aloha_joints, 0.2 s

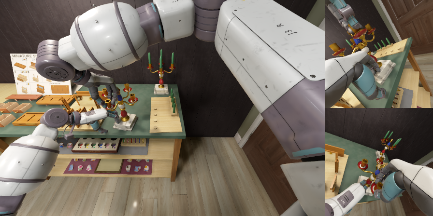R joints 141 16 -111 99 82 -98 132, 733 11 225, -1 0 -100, 59 -81 -1, 16, tips 21 39 153, 34 77 154, 10 75 154. L joints 65 28 -31 94 79 -65 -41, 770 41 42, 13 -34 -93, -30 88 -36, 61, tips 22 -17 153, 30 -99 154, 6 -99 154. Torso joints 418. Base. Head -24 40. Camera 218 -34 561, 70 -32 -63, -41 -91 0
[1.140, 0.496, -0.543, 1.639, 1.383, -1.136, -0.724, 0.51, 0.022, -0.017, 0.153, 0.030, -0.099, 0.154, 0.006, -0.099, 0.154, 2.456, 0.286, -1.937, 1.731, 1.430, -1.709, 2.304, 0.14, 0.021, 0.039, 0.153, 0.034, 0.077, 0.154, 0.010, 0.075, 0.154, 0.418, 0.000, 0.000, 0.000, -0.422, 0.690]

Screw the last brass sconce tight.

[1.151, 0.491, -0.565, 1.618, 1.365, -1.156, -0.711, 0.49, 0.022, -0.017, 0.153, 0.030, -0.099, 0.154, 0.007, -0.092, 0.155, 2.472, 0.362, -1.943, 1.829, 1.305, -1.550, 2.064, 0.15, 0.021, 0.039, 0.153, 0.034, 0.078, 0.154, 0.010, 0.075, 0.154, 0.417, 0.000, 0.000, 0.000, -0.422, 0.690]
